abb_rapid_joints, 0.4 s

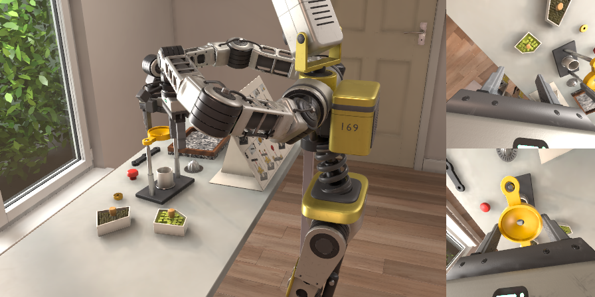R joints 105 -10 -102 48 -69 89 -24, 505 81 1087, 0 0 -100, -99 16 0, 82. L joints 142 66 -119 119 -63 97 -90, 339 280 1161, 0 0 -100, 65 -76 0, 66. Torso joints 468. Base. Camera -210 1304 1633, 35 -85 -40, -93 -37 -3
T_ROB_R: MoveAbsJ [105.1,-10.4,-102.4,48.0,-68.9,88.9,-24.5], vmax, fine, tool0;
T_ROB_R: g_MoveTo 81.7;
T_ROB_L: MoveAbsJ [141.7,65.9,-118.8,119.4,-63.5,97.3,-89.6], vmax, fine, tool0;
T_ROB_L: g_MoveTo 65.6;
Set_torso [468.4];
Set_base [0.0,0.0,0.0];

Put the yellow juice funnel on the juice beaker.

T_ROB_R: MoveAbsJ [101.5,-9.9,-104.2,49.9,-70.8,85.1,-23.4], vmax, fine, tool0;
T_ROB_R: g_MoveTo 70.0;
T_ROB_L: MoveAbsJ [141.7,65.9,-118.8,119.3,-63.5,97.3,-89.6], vmax, fine, tool0;
Set_base [-0.1,0.0,0.0];
